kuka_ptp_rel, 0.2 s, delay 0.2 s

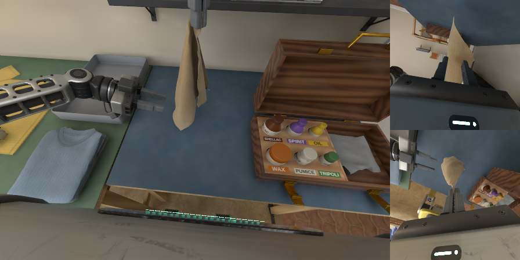R joints 129 4 -108 76 -49 88 25, 423 27 362, 0 0 -100, 63 -77 0, 2. L joints 50 65 -72 102 148 -48 -93, 407 134 147, 5 -95 -32, 100 6 -1, 33. Torso joints 427. Base. Head 5 58. Camera 109 6 486, 53 5 -85, 9 -100 0

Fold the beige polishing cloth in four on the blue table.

R: PTP_REL {A1 2.19, A2 -0.98, A3 -3.33, A4 -0.07, A5 3.25, A6 -1.66, A7 12.35}
R: GRIP(0.0)
L: PTP_REL {A1 -0.04, A2 -0.03, A3 -0.01, A4 -0.04, A5 0.00, A6 0.01, A7 -0.05}
